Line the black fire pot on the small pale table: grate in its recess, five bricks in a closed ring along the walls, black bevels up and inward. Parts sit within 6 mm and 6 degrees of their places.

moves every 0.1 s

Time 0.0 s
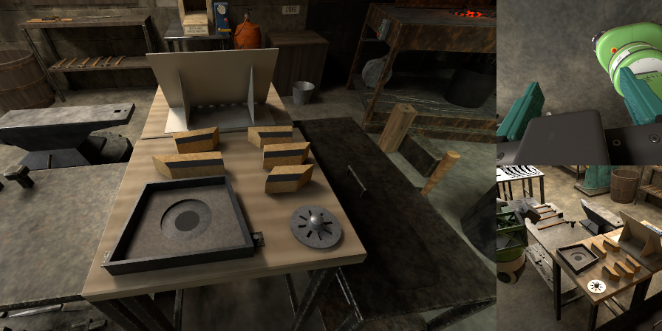C542 R459556210500600501600500504094e489513135 E498542

hold
E504510
E513534
E523561
E528574
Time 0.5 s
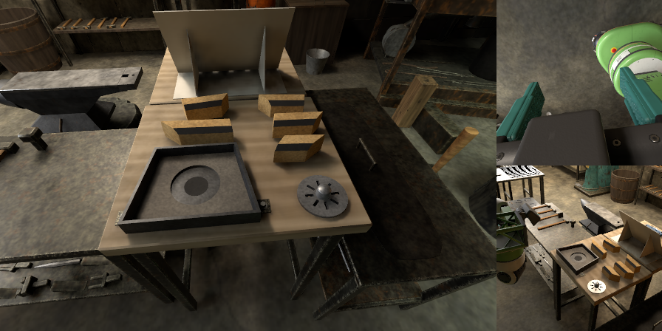C551 R458553215500600501600500497094e483510138 E502551

E525565
E516541
hold
hold
hold
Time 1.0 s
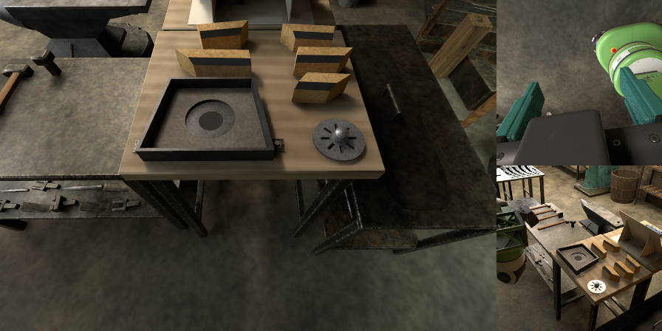C562 R457550221500600501599500490094e476507142 E506562

hold
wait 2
B501500500
B506502500
B513506500
B519509500
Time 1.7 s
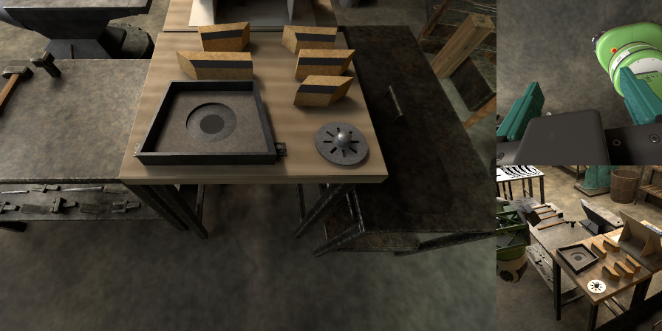C562 R457550221500600501599500490094e476507142 E506562

B525511500
B532514500
B537516500
B540518500
B543519500
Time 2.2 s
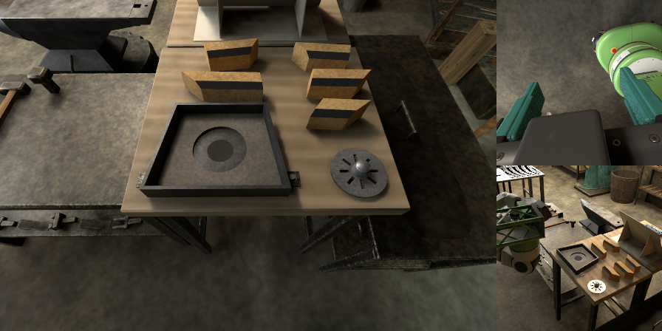C562 R457550221500600501599500490094e477507140 E506562

B545519500
B544519500
B542518500
B540517500
B537516500
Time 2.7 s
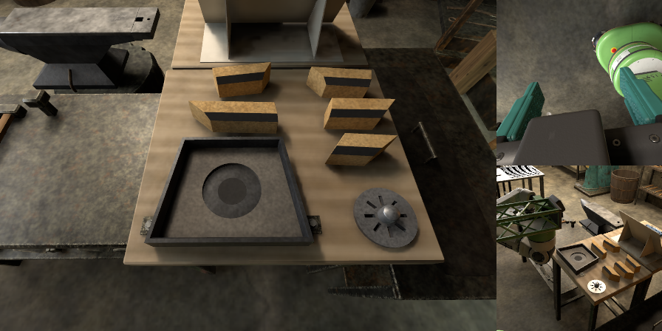C562 R457550221500600501599500490094e477507140 E506562

B531514500
B525511500
B518508500
B511505500
hold
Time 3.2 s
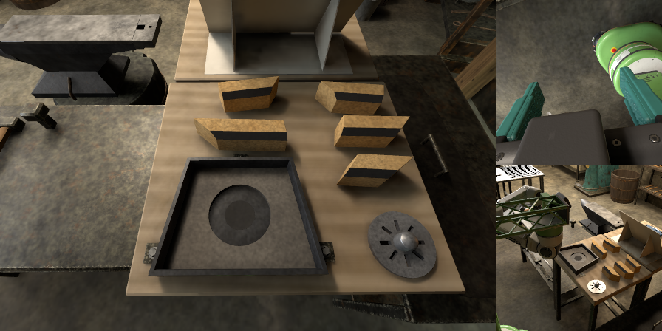C562 R457550221500600501599500490094e476507142 E506562

hold
hold
hold
R500511500500502500466
R500525500500504500500
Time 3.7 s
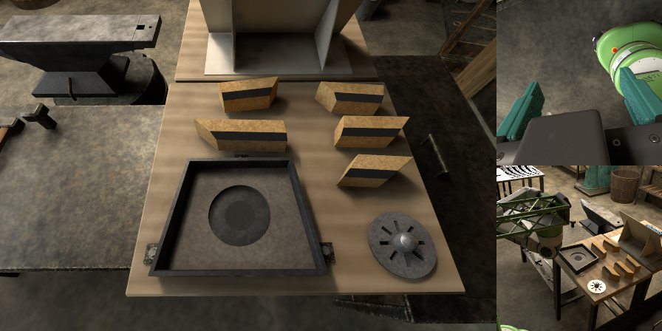C562 R457553221500600501599500488094e476508142 E506562

R500538500500505500500e498523496
R501547500500507500500e498526497
R503551501500508500500e498531497
R507552502500508500500e498531500
R516548506500508500500e497528501
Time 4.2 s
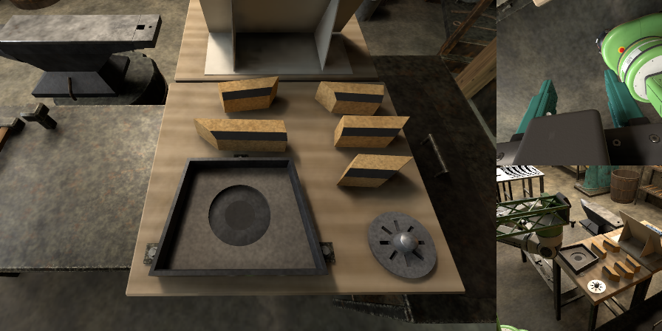C562 R459579221501600500597499475060e475523141 E506562

R526542510500508500500
R536531514500508501500
R543520518500508501500
R548510520500508500500
R550504520500508500500e482505528
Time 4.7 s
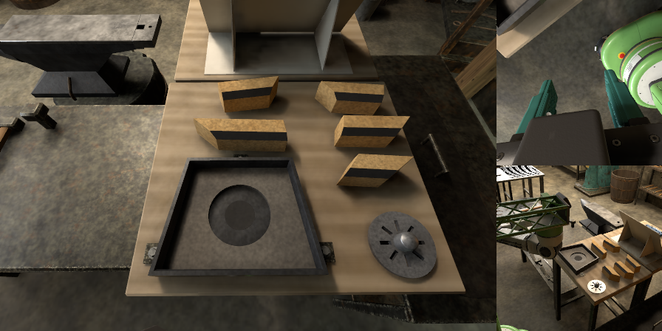C562 R480591231500600500592500461060e470532147 E506562

R550501520500508500500e479503534
R550501520500508499500e477503541
R550501520500507499500
R550500520500508500500
R550500521500508500500
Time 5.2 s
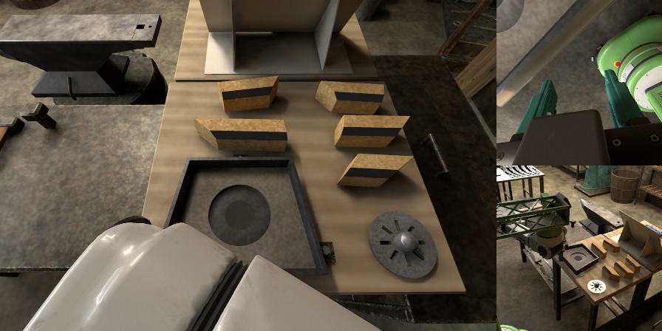C562 R507591241500600500585500448060e458534173 E506562

R550501521500508499500
R550501520501508499500
R550501520501508500500
R551501521500508500500
R551501521500508499500
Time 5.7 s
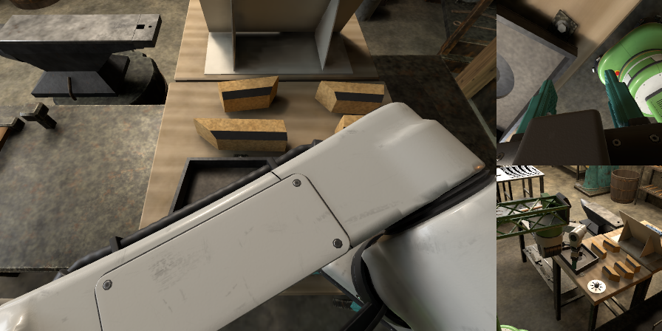C562 R532592251500600500578500437060e456539219 E506562

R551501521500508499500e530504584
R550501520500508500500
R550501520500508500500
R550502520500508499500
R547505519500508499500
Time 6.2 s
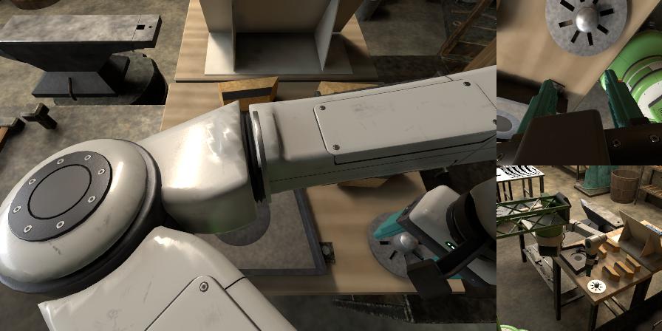C562 R561594263500600499566499425060e477542260 E506562

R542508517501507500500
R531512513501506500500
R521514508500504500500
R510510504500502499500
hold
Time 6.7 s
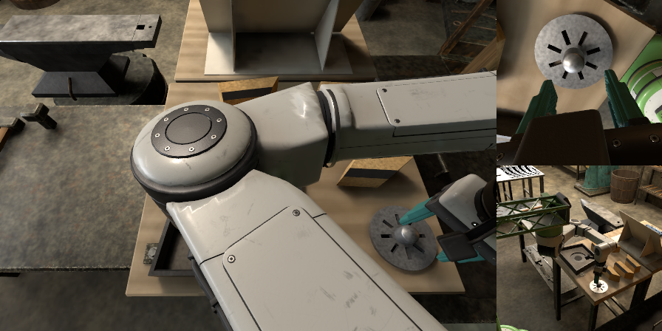C562 R573599269500600500560500420060e491546272 E506562

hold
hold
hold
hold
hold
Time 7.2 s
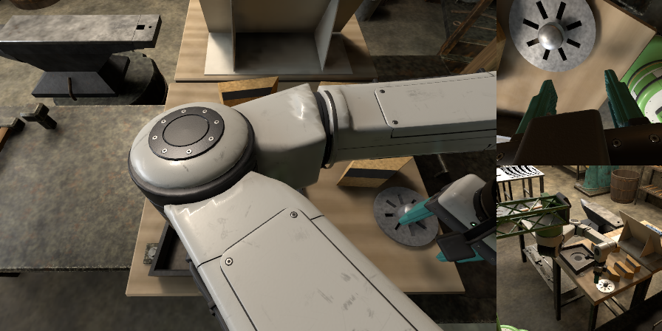C562 R573599269500600500560500420060e491547272 E506562

R504501508
R508504516
R509513518500500501500e509501507
R506522514
R503525508
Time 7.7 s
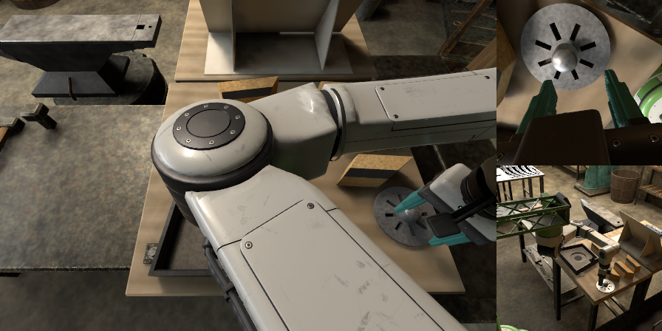C562 R576606276499600500560500420060e494548274 E506562

R502523503
R500519500
R500514500
R500507500
hold
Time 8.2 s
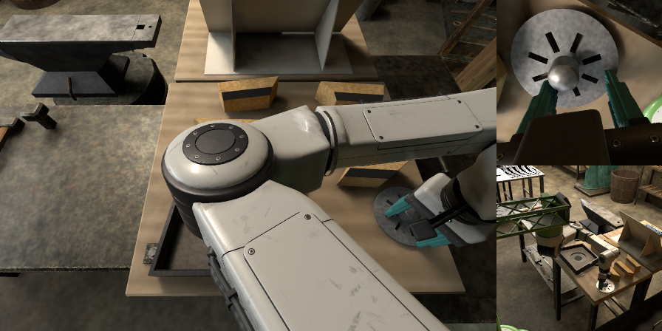C562 R577613276500600500560500420060e495553273 E506562

hold
R500500499500500500460
R500500500500500500460
R500499500500500500460
R500499500500500500460
R500499499500500500460
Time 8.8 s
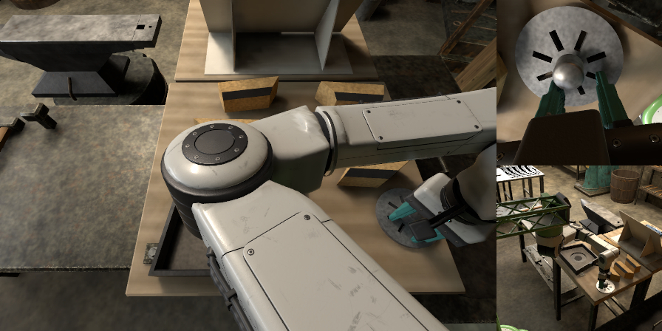C562 R576613276499600500560500420040e494553273 E506562

R500500499500500500460
hold
hold
hold
hold
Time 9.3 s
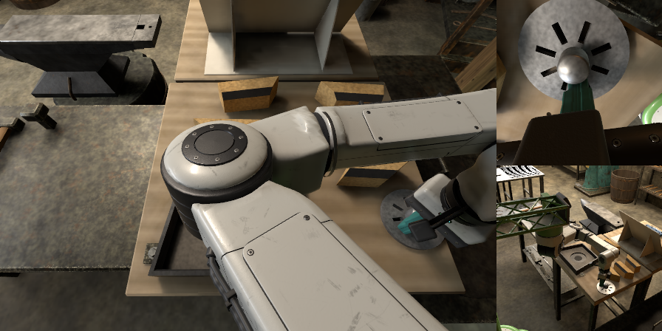C562 R576614276499600500560500420000e494553273 E506562

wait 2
R501499500500500500540
R501499500500500500540
R500500500500500499540
R500500501500500499540
R500500500500500500540
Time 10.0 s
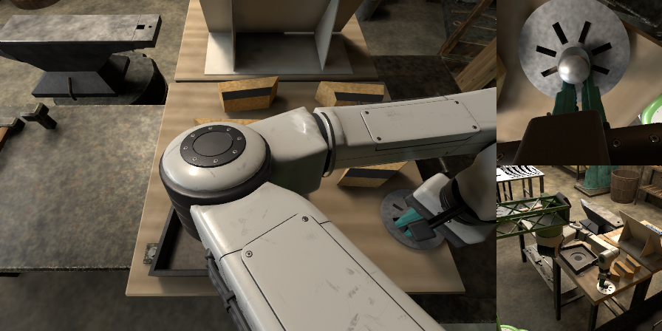C562 R576614276500600500560500420016e494553272 E506562

R500500500500500500540
R500500500500501500535
hold
R500499499
hold
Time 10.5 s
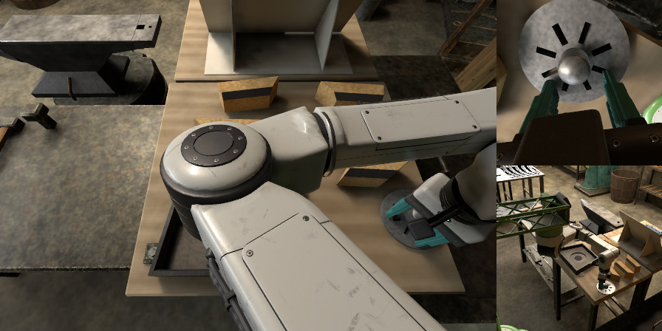C562 R577614276500600500560500420060e494553272 E506562

hold
hold
R504500503
R510499508
R514499511
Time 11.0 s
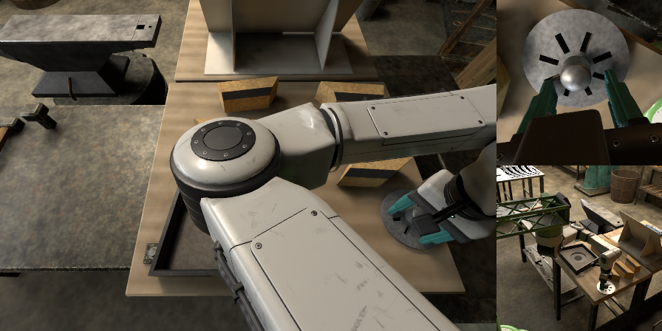C562 R578613277500600500560500420060e496553274 E506562

R513500510
R510501507
hold
R501500501501500499500
hold
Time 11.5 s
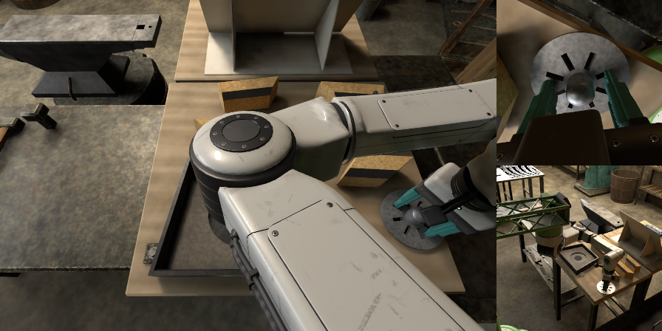C562 R582614281500600500560500420060e500554276 E506562

R500499500500500500460
R500499499500500500460
R500500500500500500460
R500500500500500500460
R500500500500500500460
